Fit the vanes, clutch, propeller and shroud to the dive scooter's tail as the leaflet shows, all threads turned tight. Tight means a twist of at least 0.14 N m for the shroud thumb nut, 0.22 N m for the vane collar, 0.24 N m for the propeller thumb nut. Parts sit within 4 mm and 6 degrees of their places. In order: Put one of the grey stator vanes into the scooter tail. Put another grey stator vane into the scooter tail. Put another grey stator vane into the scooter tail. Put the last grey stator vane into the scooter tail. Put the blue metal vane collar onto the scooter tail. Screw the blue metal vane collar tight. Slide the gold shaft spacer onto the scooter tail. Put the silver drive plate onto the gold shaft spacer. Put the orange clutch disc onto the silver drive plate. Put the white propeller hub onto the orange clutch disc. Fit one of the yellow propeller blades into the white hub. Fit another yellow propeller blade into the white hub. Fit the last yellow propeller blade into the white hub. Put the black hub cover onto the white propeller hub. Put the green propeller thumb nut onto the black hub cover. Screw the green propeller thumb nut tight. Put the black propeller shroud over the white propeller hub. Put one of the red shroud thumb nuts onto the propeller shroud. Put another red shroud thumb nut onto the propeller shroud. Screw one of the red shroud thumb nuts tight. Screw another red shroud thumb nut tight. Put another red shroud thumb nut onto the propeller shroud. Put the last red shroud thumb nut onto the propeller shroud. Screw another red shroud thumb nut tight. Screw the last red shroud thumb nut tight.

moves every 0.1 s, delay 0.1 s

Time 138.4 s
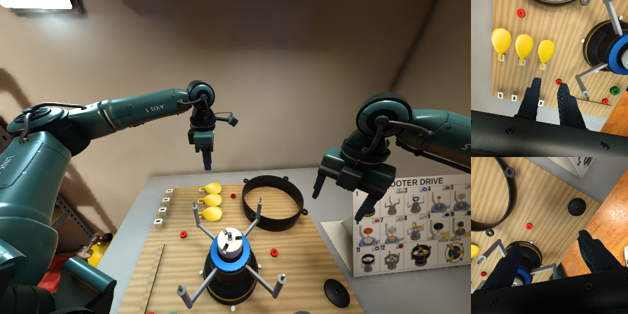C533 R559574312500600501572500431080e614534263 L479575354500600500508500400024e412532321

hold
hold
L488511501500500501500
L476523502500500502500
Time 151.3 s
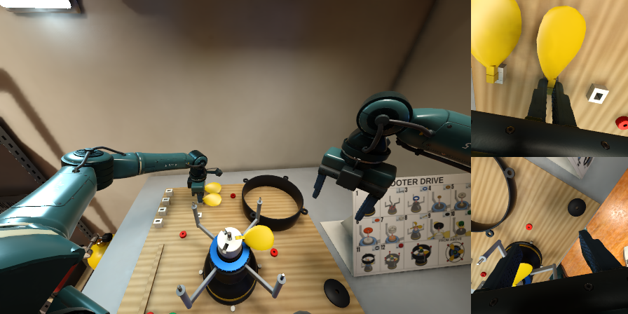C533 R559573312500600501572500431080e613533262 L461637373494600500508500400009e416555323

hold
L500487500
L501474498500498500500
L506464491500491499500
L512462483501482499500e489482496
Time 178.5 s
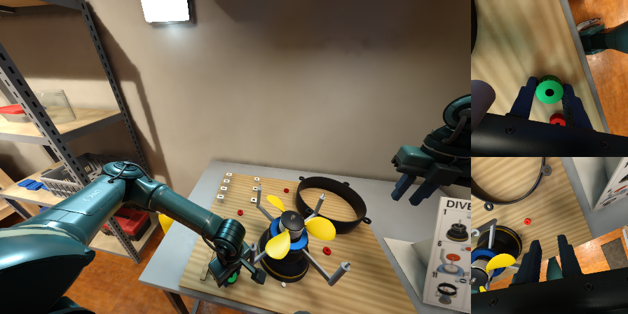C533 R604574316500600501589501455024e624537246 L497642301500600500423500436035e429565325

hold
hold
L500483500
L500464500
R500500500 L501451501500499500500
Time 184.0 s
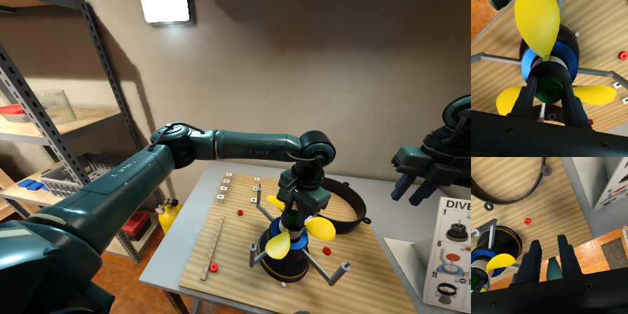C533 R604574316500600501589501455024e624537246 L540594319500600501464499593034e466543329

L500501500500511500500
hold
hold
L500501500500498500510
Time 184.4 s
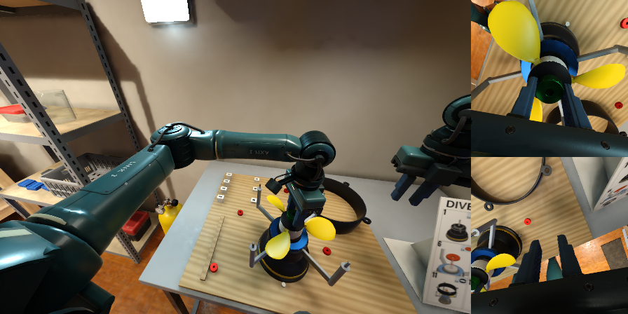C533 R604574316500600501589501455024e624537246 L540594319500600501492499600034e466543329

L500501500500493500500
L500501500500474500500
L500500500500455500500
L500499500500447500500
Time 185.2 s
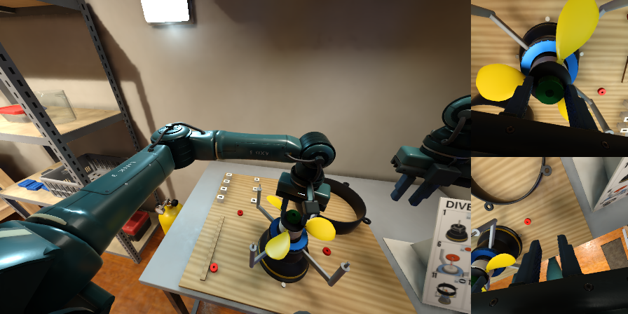C533 R604574316500600501589501455024e624537246 L540595319499600501407499538044e466543329

L500500500500445500500
L500500500500445500500
L500500500500446500500
L500500500500446500500
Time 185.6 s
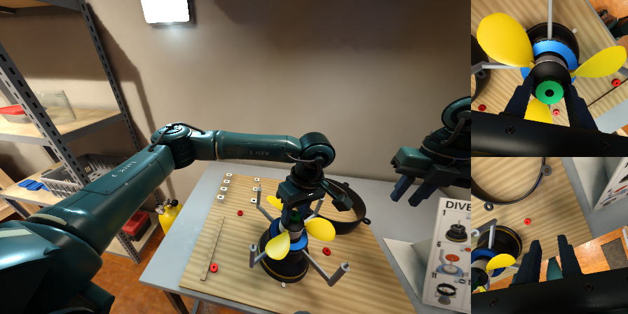C533 R604574316500600501589501455024e624537246 L540595319499600500410500456044e466543329

L500500500500446500500
L500500500500445500500
L500500500501445500500
L500500500501445500500
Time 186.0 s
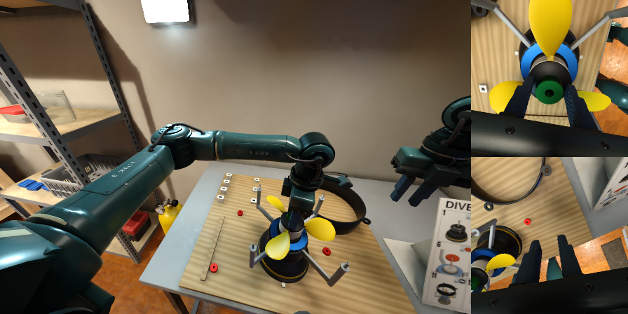C533 R604574316500600501589501455024e624537246 L540595319499600500472500404044e466543329

L500500500500446500500
L500500500500446500500
Re500500499 L500500500500445500500e499496500
L500500500500445500500
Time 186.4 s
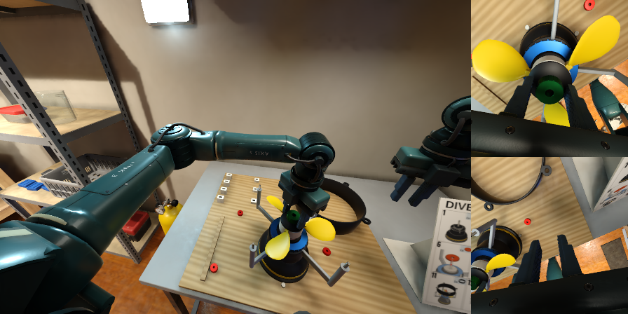C533 R604574316500600501589501455024e624537246 L540595319499600500552501415044e466543329

L500500500500445500500
L500500500500445500500
L500500500500446500500
L500500500500446500500
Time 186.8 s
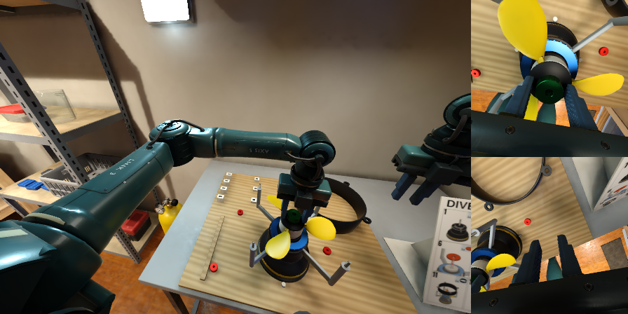C533 R604573316500600501589501455024e624536246 L540594319500600500598500482044e466541329

L500500500500449500481
L500500500500465500500
hold
L500500500500518501500
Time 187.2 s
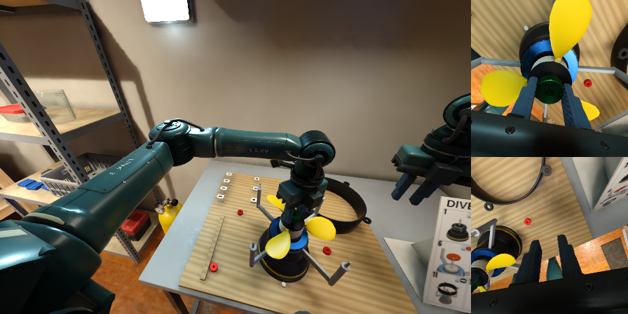C533 R604573316500600501589501455024e624536246 L540594319500600501591500542033e466541329

L500500500500543501500
L500500500500553500500
L500500500500556500490
L500500500500556500500
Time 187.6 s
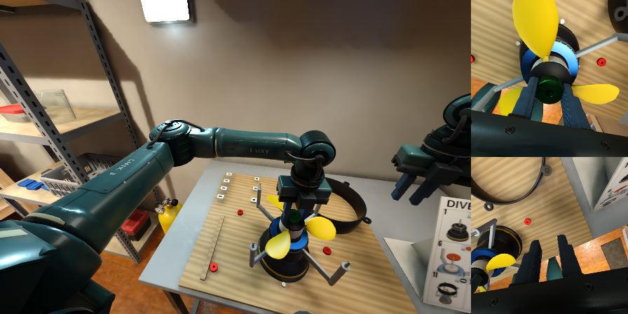C533 R604573316500600501589501455024e624536246 L540594319500600501598500481032e466541329

L500500500500556500500
L500500500500556500500
L500500500500556500500
L500500500500556500500
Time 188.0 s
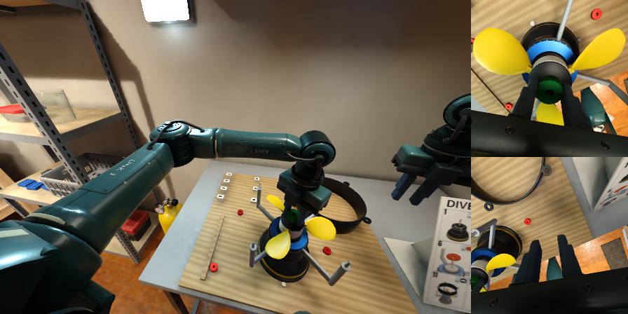C533 R604573316500600501589501455024e624536246 L540594319500600501550501413032e466542329

L500500500500555500500
L500500500500555500500
L500500500500556500500
L500500500500557500500
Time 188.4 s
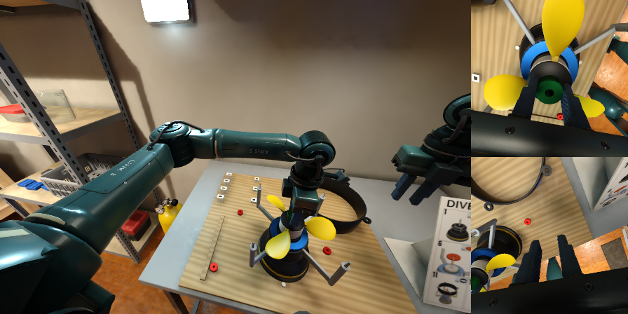C533 R604573316500600501589501455024e624536246 L540594319500600501468501405032e466542329

L500500500500556500500
L500500500500555500500
L500500500500556500500
L500500500500556500500
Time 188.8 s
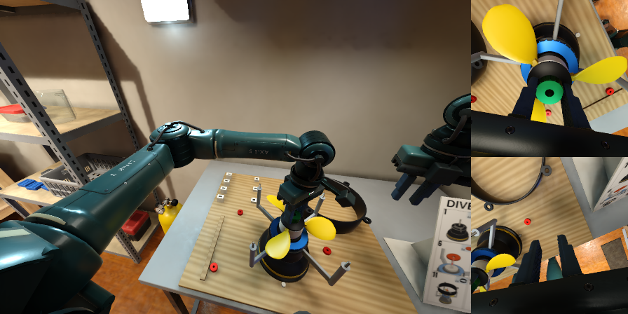C533 R604573316500600501589501455024e624536246 L540594319500600501408500462032e466542329

L500500500500556500500
L500500500500556500500
L500500500500556500500
L500500500500556500500
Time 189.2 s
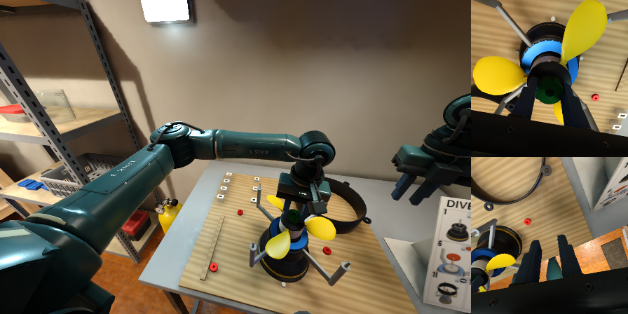C533 R604573316500600501589501455024e624536246 L540594319500600501410500545032e466542329

L500500500500556500500
L500500500500556500500
L500500500500552500500
L500500500500532500500
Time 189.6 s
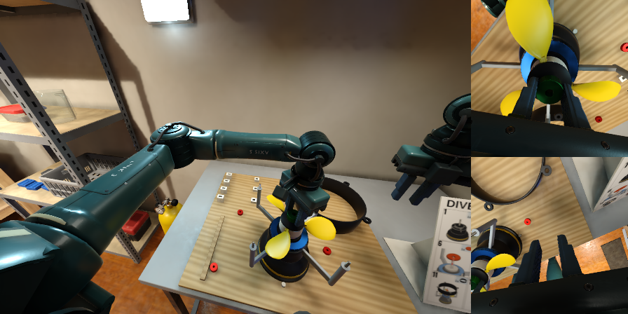C533 R604573316500600501589501455024e624536246 L540594319500600501474499597032e466543329

L500500500500511500500
hold
hold
L500500500500498500512
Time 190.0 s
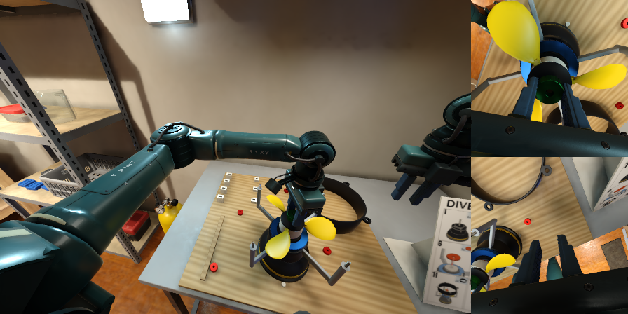C533 R604573316500600501589501455024e624536246 L540594319500600501493499600032e466543329

L500500500500493500500
L500500500500474500500
L500500500500455500500
L500500500500448500500
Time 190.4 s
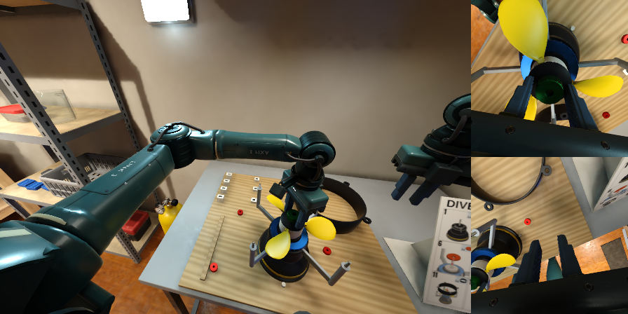C533 R604573316500600501589501455024e624536246 L540594319500600501465499594044e466543329

L500500500500446500500
L500500500500445500500
L500500500500446500500
L500500500500446500500e499496500
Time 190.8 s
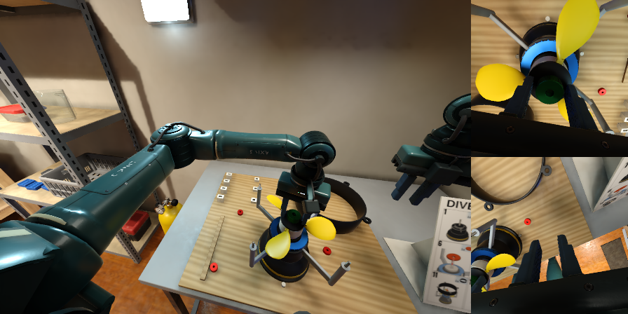C533 R604573316500600501589501455024e624536246 L540594319500600501408499538044e466543329

L500500500500445500500
L500500500500445500500
L500500500500446500500
L500500500500446500500
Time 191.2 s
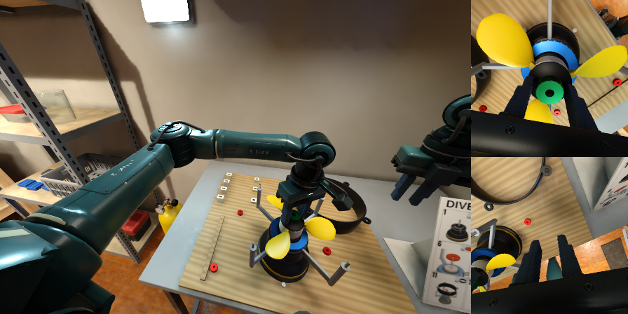C533 R604574316500600501589501455024e624536246 L540595319500600501410500457044e466542329

L500500500500445500500
L500500500500445500500
L500500500500446500500
L500500500500446500500
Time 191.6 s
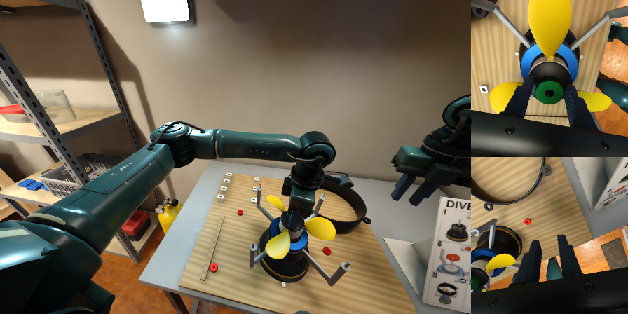C533 R604574316500600501589501455024e624536246 L540595319500600500471500404044e466542329

L499500500500445500500
L499500500500446500500
L500500500500446500500
L500500500500445500500
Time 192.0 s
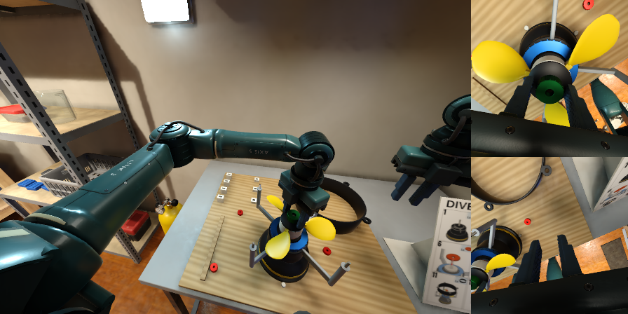C533 R604574316500600501589501455024e624536246 L540595319500600500550500414044e466542329

L500500500500445500500
L500500500500445501500
L500500500500446501500
L500500500501446500500
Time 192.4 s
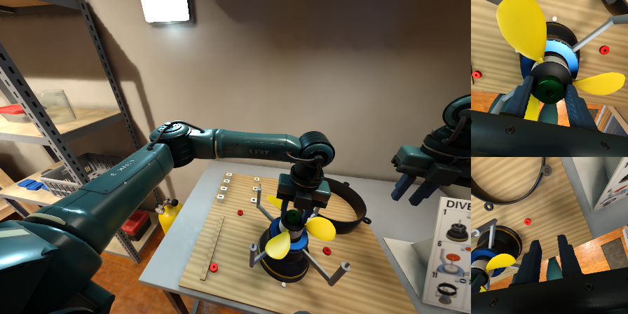C533 R604574316500600501589501455024e624536246 L540595319500600500598500480044e466542329

L500500500501446500500
L500500500500445500500
L500500500499448500481
L500500500500465500500
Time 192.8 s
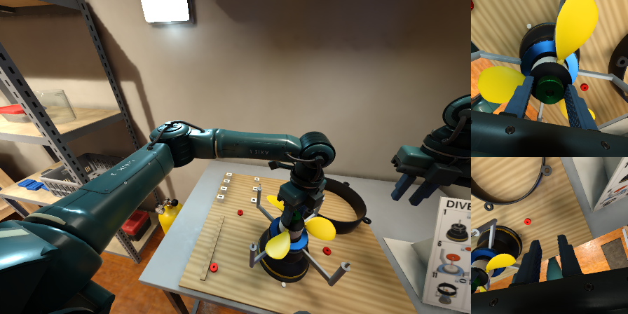C533 R604574316500600501589501455024e624536246 L540595319500600501581500558044e466542329

L500500500500488500500
L500500500500518500500
L500500500500543500500
L500500500500554500500
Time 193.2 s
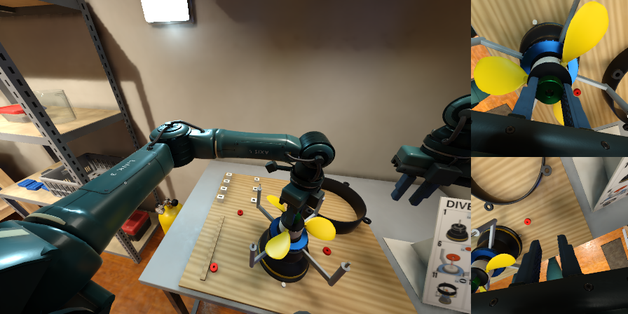C533 R604574316500600501589501455024e624536246 L540595319500600501582500558032e466542329

L500500500500555500490
L500500500500555500500
L500500500500556500500
L500500500500556500500
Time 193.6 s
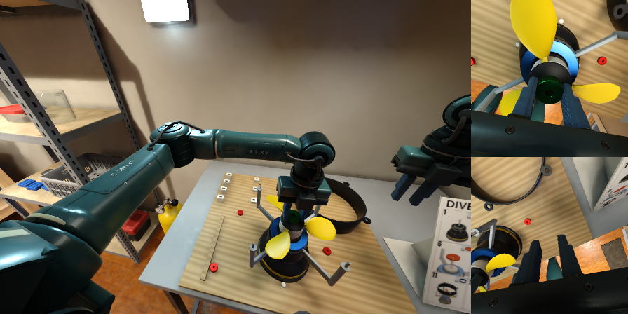C533 R604574316500600501589501455024e624536246 L540595319500600501597500478032e466542329

L500500500500555500500
L500500500500555500500
L500500500500555500500
L500500500500556500500
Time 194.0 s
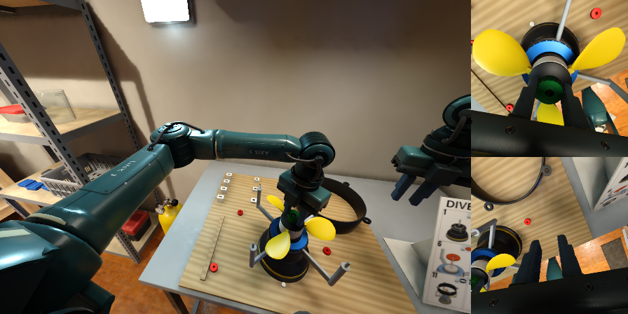C533 R604574316500600501589501455024e624536246 L540595319500600501548501412032e466542329

L500500500500555500500
L500500500500555500500
L500500500500556500500
L500500500500555500500
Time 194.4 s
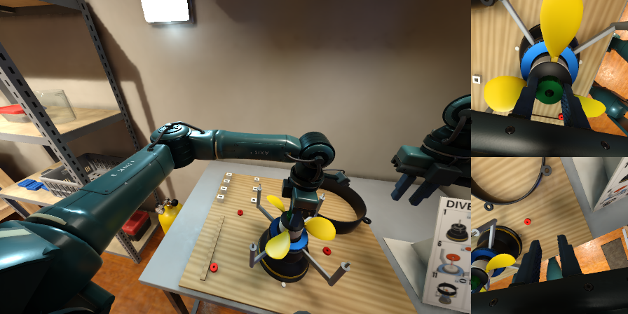C533 R604574316500600501589501455024e624536246 L540595319500600501466501406032e466543329

L500500500500555500500
L500500500500556500500
L500500500500556500500
L500500500500555500500
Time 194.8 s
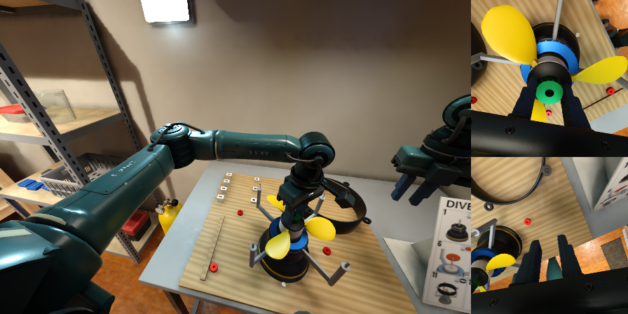C533 R604574316500600501589501455024e624536246 L540595319500600501407500463032e466543329

L500500500500555500500
L500500500500555500500
L500500500500556500500
L500500500500555500500
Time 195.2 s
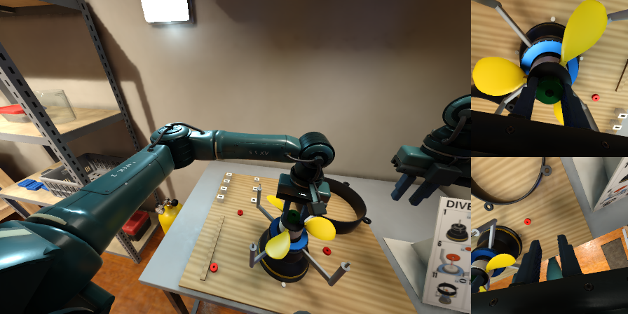C533 R604574316500600501589501455024e624536246 L540595319500600501410500545032e466543329

L500500500500555500500
L500500500500556500500
L500500500500552500500
L500500500500532500500
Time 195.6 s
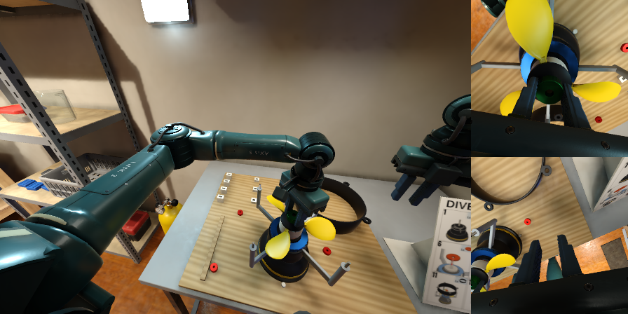C533 R604574316500600501589501455024e624536246 L540595319500600501473499596032e466543329

L500500500500511500500
hold
hold
L500500500500498500511
L500500500500493500500
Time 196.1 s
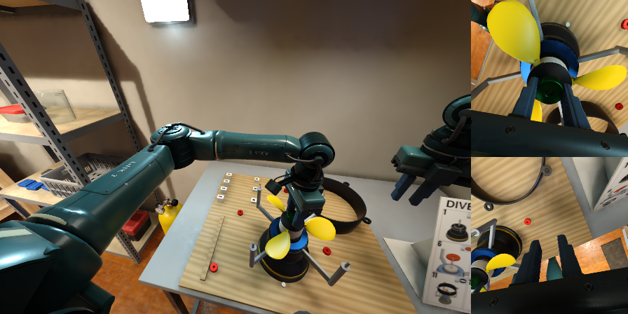C533 R604574316500600501589501455024e624536246 L540595319500600501492499600032e466543329

L500500500500475500500
L500500500500456500500
L500500500500447500500
L500500500500445500500
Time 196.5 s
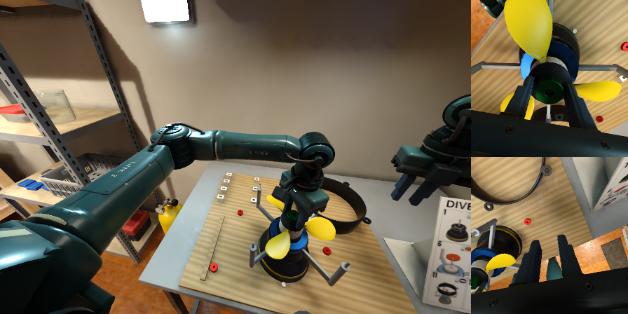C533 R604574316500600501589501455024e624536246 L540595319500600501456499590043e466543329

L500500500500445500500
L500500500500446500500
L500500500500446500500
L500500500500446500500e500497501
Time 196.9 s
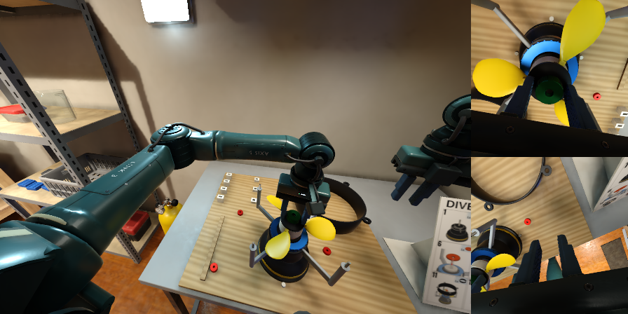C533 R604574316500600501589501455024e624536246 L540595319500600501404499528043e466543329

L500500500500446500500
L500500500500445500500
L500501500500445500500
L500500500500446500500
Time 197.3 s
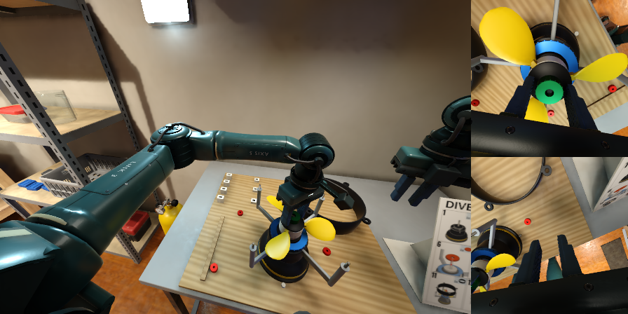C533 R604574317500600501589501455024e624536246 L540596319500600500415500448043e466543329

L500500500500446500500
L500500500500445500500
L500500500500446500500
L500500500500446500500
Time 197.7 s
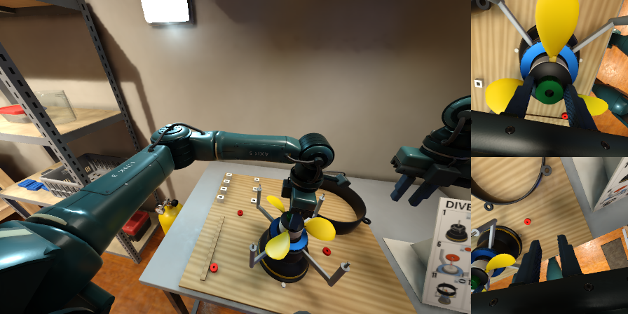C533 R604574316500600501589501455024e624536246 L540596319500600500481500402043e466543329

L500500500500445500500
L500500500500445500500
L500500500500446500500
L500500500500446500500
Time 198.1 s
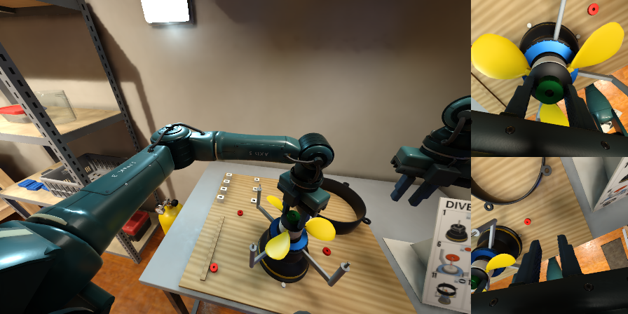C533 R604574316500600501589501455024e624536246 L540596319500600500560500420043e466543329

L500500500500446500500
Re500500499 L500500500500445501500e501495500
L500500500500445501500
L500499500500446500500
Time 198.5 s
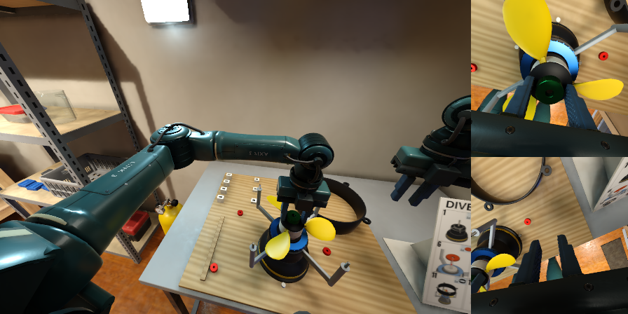C533 R604574316500600501589501455024e624536246 L540595319500600500600500490043e466542329

L500499500500446500500
L500500500500449500481
L500501500500466500500
hold
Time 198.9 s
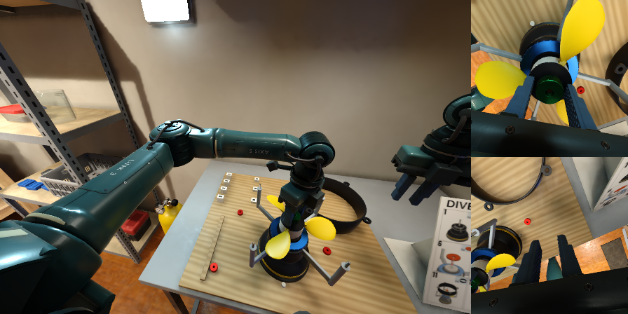C533 R604573316500600501589501455024e624536246 L540595319500600500576500565039e466541329

L500500500500517500500
L500500500500543500500
L500500500500554500500
L500500500500555500500
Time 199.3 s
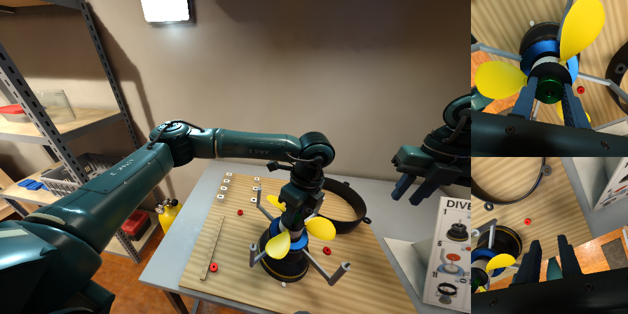C533 R604573316500600501589501455024e624536246 L540595319500600500587500549033e466541329

L500500500500555500500
L500500500500556500500
L500500500500556500500
L500500500500555500500
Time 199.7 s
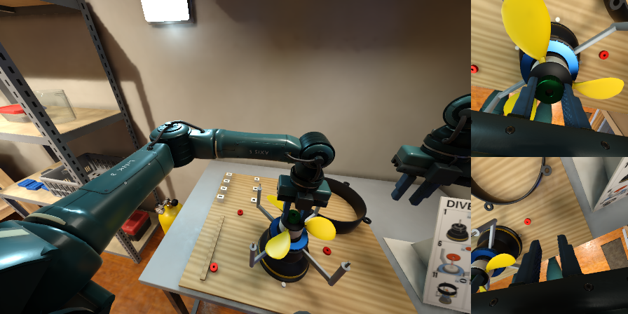C533 R604573316500600501589501455024e624536246 L540595319500600500595500468033e466542329

L500500500500555500500
L500500500500555500500
L500500500500555500500
L500500500500556500500
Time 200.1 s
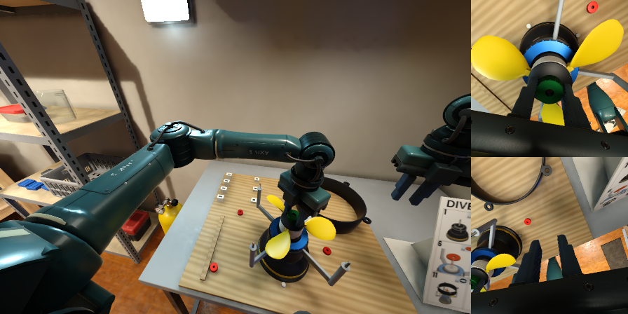C533 R604573316500600501589501455024e624536246 L540595319500600500539501408033e466542329

L500500500500556500500
L500500500500556500500
L500500500500556500500
L500500500500555500500
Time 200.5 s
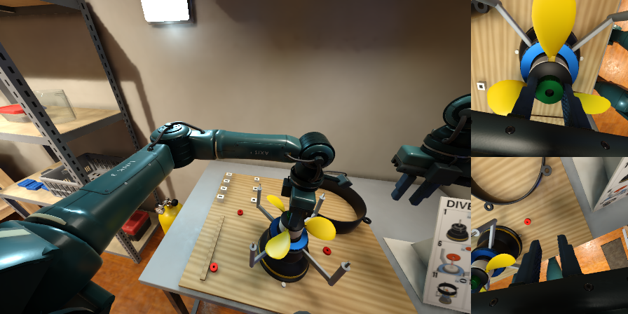C533 R604573316500600501589501455024e624536246 L540595319500600501456500410033e466542329

L500500500500555500500
L500500500500556500500
L500500500500555500500
L500500500500555500500
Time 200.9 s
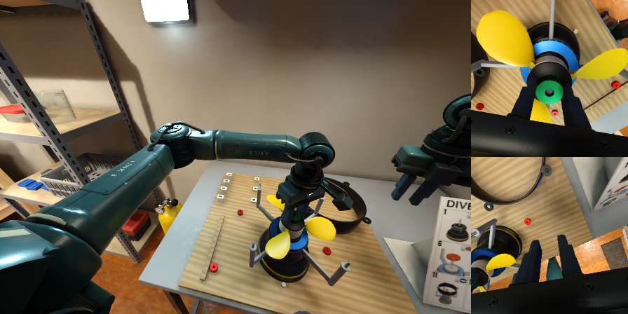C533 R604573316500600501589501455024e624536246 L540595319500600501404500473033e466543329

L500500500500556500500
L500500500500555500500
L500500500500556500500
L500500500500556500500
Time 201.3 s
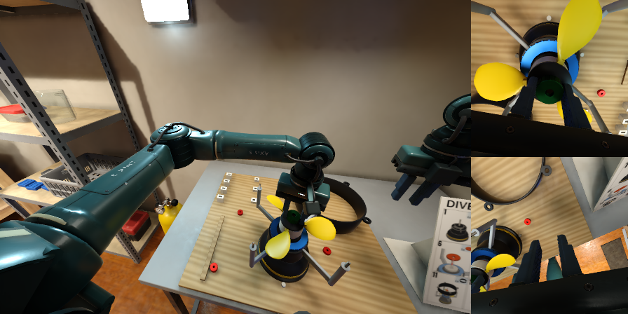C533 R604573316500600501589501455024e624536246 L540595319500600501416499554033e466543329

L500500500500555500500
L500500500500551500500
L500500500500532500500
L500500500500512500500
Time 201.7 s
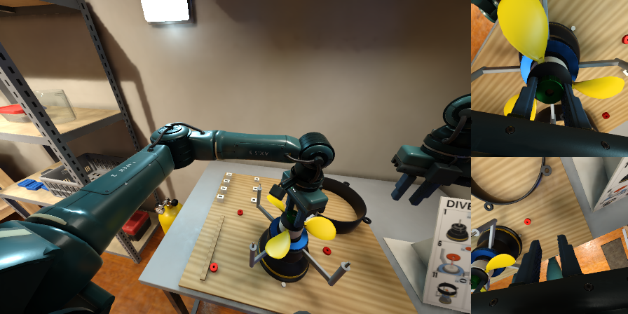C533 R604573316500600501589501455024e624536246 L540595319500600501482499598033e466543329

hold
hold
L500500500500498500510
L500500500500493500500
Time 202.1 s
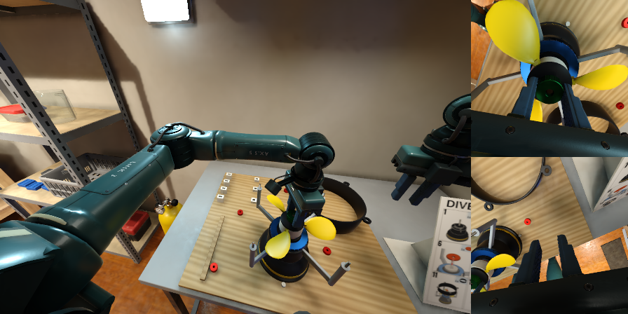C533 R604573316500600501589501455024e624536246 L540595319500600501493499600033e466543329

L500500500500474500500
L500500500500455500500
L500500500500447500500
L500500500500446500500
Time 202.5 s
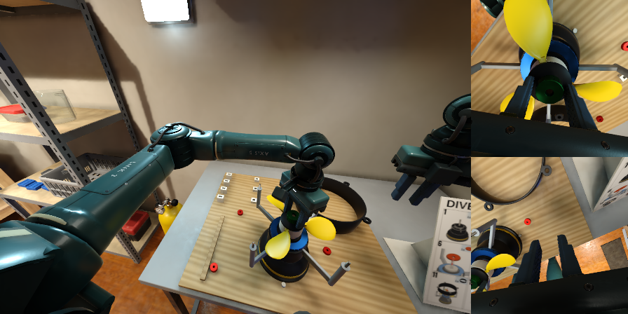C533 R604573316500600501589501455024e624536246 L540595319500600501456499590043e466543329

L500500500500446500500
L500500500500446500500
L500500500500445500500
L500500500500445500500e499496499
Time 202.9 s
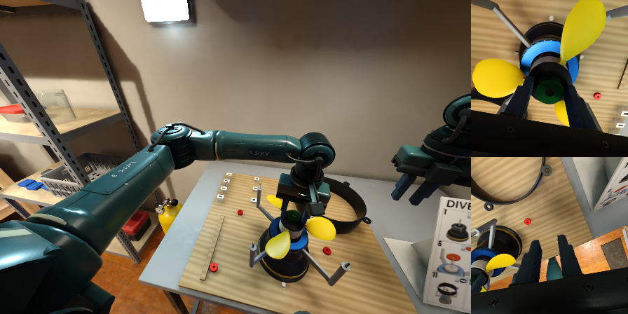C533 R604573316500600501589501455024e624536246 L540595319500600501404499529043e466543329

L500500500500446500500
L500500500500446500500
L500501500500446500500
L500500500500446500500
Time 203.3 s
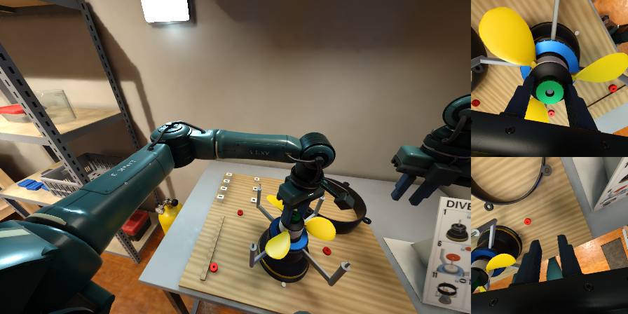C533 R604574317500600501589501455024e624536246 L540595319499600501414500448043e466542329

L500500500500445500500
L500500500500445500500
L500500500500445500500
L500500500500446500500
